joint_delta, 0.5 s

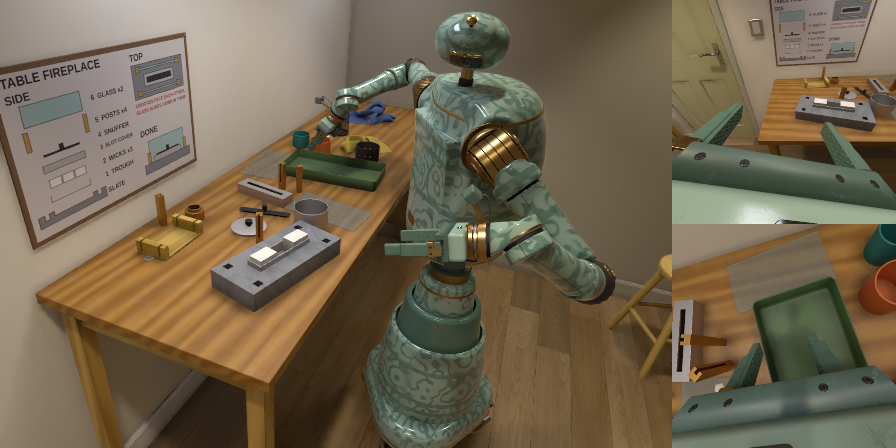R joints 85 102 -96 130 -151 72 51, 377 -501 126, 46 -27 -85, -51 -86 0, 62. L joints -34 38 73 130 -88 74 -74, 327 450 302, 87 -42 -26, -49 -82 -29, 110. Torso joints 339. Base. Camera 572 1168 761, -15 -85 -50, -99 14 6

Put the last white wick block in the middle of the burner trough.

R489548511342576449485500 L500500499500500499500500 B500500500
